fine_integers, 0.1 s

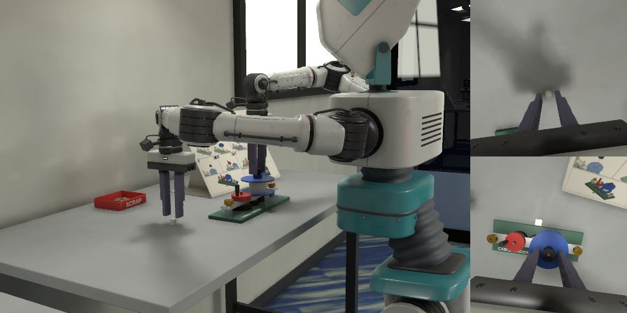R 448 -19 116, 0 0 -100, 9 -100 0, 43. L 533 269 35, 0 0 -100, 100 8 0, 32. Base. Camera -409 1271 394, 58 -80 -15, -81 -59 -2
44849,-1933,11562,-31379,-1382,-32,4336,53349,26932,3460,21216,23088,13,3167,0,0,0

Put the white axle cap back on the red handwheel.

44850,-1934,11562,-30296,-8272,-29,4336,53354,26927,3458,21225,23094,-5,3167,-1,0,0
